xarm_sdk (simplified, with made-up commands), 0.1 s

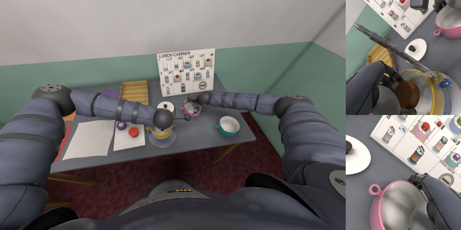R 603 -217 41, 0 0 -100, 100 4 0, 96, tips 14 -33 110, 21 123 113, 4 123 114, -13 123 111, -29 120 90. L 452 1 127, -1 14 -99, -100 -1 0, 35, tips 15 -11 124, 15 -79 126, 6 -44 66, -10 -42 59, -22 -41 54. Base. Head -9 54. Camera 122 -11 658, 58 -9 -81, -15 -99 0
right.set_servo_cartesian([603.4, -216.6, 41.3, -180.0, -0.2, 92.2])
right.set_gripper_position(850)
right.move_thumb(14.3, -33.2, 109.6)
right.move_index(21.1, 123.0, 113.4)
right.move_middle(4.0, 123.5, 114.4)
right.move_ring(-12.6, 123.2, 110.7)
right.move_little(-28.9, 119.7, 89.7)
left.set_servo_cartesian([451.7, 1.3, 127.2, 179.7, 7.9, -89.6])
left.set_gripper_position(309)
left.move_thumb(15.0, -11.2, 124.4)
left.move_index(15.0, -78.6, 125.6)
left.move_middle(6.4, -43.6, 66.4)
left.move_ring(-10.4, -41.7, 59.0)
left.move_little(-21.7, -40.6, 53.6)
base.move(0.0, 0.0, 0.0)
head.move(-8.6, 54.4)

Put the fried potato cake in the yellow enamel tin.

right.set_servo_cartesian([603.5, -216.3, 40.5, -180.1, -0.2, 92.2])
right.move_thumb(13.7, -32.1, 109.9)
right.move_index(21.0, 122.4, 113.9)
right.move_middle(4.0, 123.8, 114.4)
right.move_ring(-12.7, 123.8, 110.8)
right.move_little(-28.9, 119.2, 90.0)
left.set_servo_cartesian([452.8, 1.5, 107.1, 179.9, 7.8, -89.6])
left.set_gripper_position(177)
left.move_thumb(15.1, -17.9, 124.2)
left.move_index(15.9, -73.1, 124.6)
left.move_middle(6.4, -43.6, 66.9)
left.move_ring(-9.7, -41.3, 59.6)
left.move_little(-21.2, -40.6, 53.4)
head.move(-8.6, 54.3)
